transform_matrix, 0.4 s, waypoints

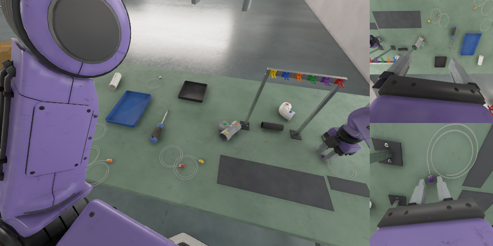R 662 -340 19, 0 0 -100, -86 -51 0, 30. L 514 137 524, 0 0 -100, 0 100 0, 94. Base. Head 25 50. Camera 120 32 616, 58 27 -77, 42 -91 0
right matrix: 0.506 -0.863 -0.004 0.662 -0.863 -0.506 0.000 -0.340 -0.003 0.004 -1.000 0.019; gripper: 0.030
left matrix: -1.000 0.000 0.002 0.514 0.000 1.000 0.001 0.137 -0.002 0.001 -1.000 0.524; gripper: 0.094
base: 0.000 0.000 0.000
head: 0.436 0.872

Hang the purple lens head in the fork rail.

right matrix: 0.506 -0.862 -0.001 0.663 -0.862 -0.506 -0.008 -0.340 0.007 0.005 -1.000 0.015; gripper: 0.000
left matrix: -1.000 0.001 0.001 0.514 0.001 1.000 0.000 0.137 -0.001 0.001 -1.000 0.524
